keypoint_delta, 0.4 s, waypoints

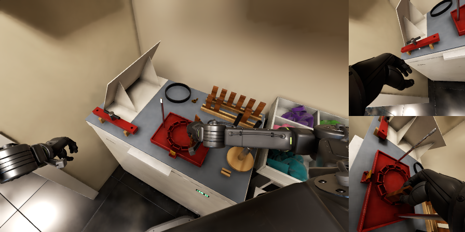R 82 589 337, 10 99 8, -48 -2 88, 9, tips 12 26 104, 21 47 106, 5 49 105, -8 36 47, -18 35 43. L -363 527 233, 0 100 0, 11 0 -99, 14, tips 12 -26 104, 20 -53 105, 6 -53 106, -9 -33 56, -18 -33 50. Base. Head -17 52. Camera 720, 0 79 61, 100 0 0

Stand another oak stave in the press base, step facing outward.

R500506500498499504503499495t501501499i499499499m500500500r500500500l501499501 L501500500501499495500499504t500501501m500500500r500500500l499500499 B500500500 E501500
